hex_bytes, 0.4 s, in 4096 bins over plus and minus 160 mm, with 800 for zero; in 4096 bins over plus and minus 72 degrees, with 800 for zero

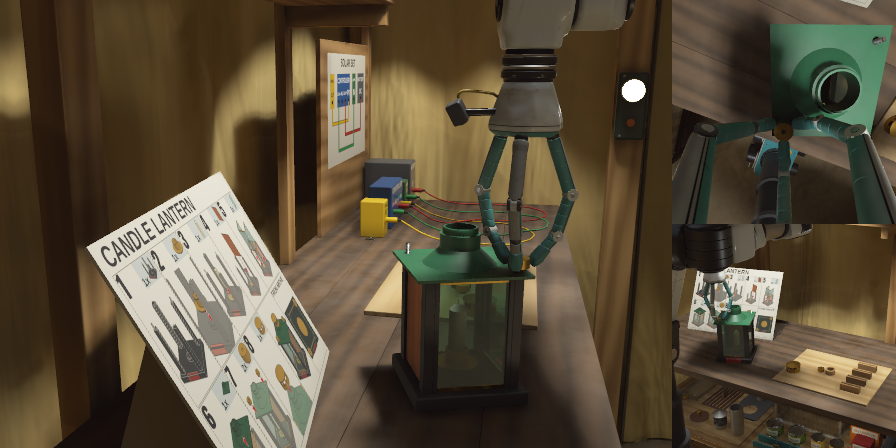R 215 217 792, 0 100 0, 37 0 93, 23, tips 0 -18 199, 16 9 200, -16 9 199. Camera 402, 0 22 98, 100 0 0

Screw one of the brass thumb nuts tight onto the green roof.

7FF7F67FC8008007E9F8E8008857D27467927B88B97997BD
